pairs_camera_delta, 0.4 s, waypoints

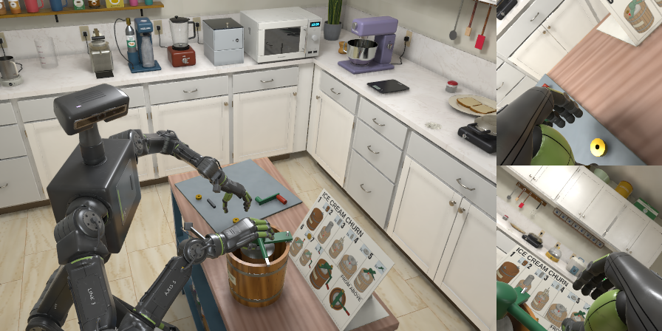R 32 209 1224, 60 41 69, 62 -78 -8, 39, tips 15 20 124, 21 74 126, 4 74 126, -12 75 122, -27 77 109. L -48 174 1699, -1 85 53, -98 10 -18, 65, tips 15 -7 124, 20 -87 126, 4 -87 126, -13 -87 122, -28 -89 109. Base. Camera 1946, 1 -84 -54

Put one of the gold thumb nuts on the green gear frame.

R: position x=+6 y=+22 z=+20 rotation rx=-0.6 ry=-0.4 rz=-0.1 grip=+1 thumb thumb_x=+0 thumb_y=+0 thumb_z=+0 index index_x=+0 index_y=+0 index_z=+0 middle middle_x=+0 middle_y=+0 middle_z=+0 little little_x=+0 little_y=+1 little_z=+0 | L: position x=-2 y=+21 z=+19 rotation rx=+0.6 ry=+0.3 rz=+0.1 thumb thumb_x=+0 thumb_y=+0 thumb_z=+0 index index_x=+0 index_y=+0 index_z=+0 middle middle_x=+0 middle_y=+0 middle_z=+0 ring ring_x=+0 ring_y=+0 ring_z=+0 little little_x=+0 little_y=+0 little_z=+0 | base forward=+0 left=+0 turn_left=+0.0
